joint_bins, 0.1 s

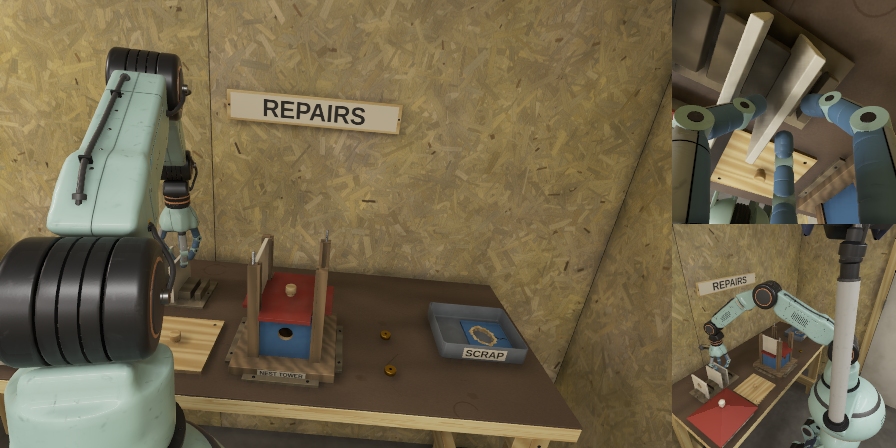R joints -16 49 74 -3 49 108, 573 166 109, 1 0 -100, 0 -100 0, 34, tips 0 -25 147, 21 12 147, -21 12 147. Torso joints 280. Base. Camera -339 -224 610, 93 -1 -37, 3 -100 9

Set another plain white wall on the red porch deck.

128 128 128 128 128 128 43 128 130 128 126 127 128 130 127 128 128 128 128 128
